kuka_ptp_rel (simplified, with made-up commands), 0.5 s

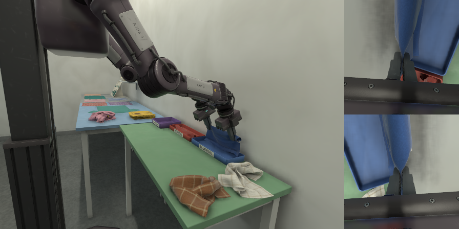R joints 30 9 -26 58 -18 -57 -49, 661 -150 102, 43 0 -90, 90 -1 43, 3. L joints 40 0 -43 46 -17 -55 -34, 663 30 102, 44 0 -90, -90 0 -44, 4. Torso joints 870. Base. Camera 58 -721 365, 43 88 -21, 90 -44 3

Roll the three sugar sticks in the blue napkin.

R: PTP_REL {A1 0.06, A2 -0.03, A3 0.00, A4 -0.12, A5 0.00, A6 0.04, A7 -0.02}
R: GRIP(2.6)
L: PTP_REL {A1 -0.34, A2 0.18, A3 -0.10, A4 0.67, A5 0.00, A6 -0.30, A7 0.17}
L: GRIP(1.4)
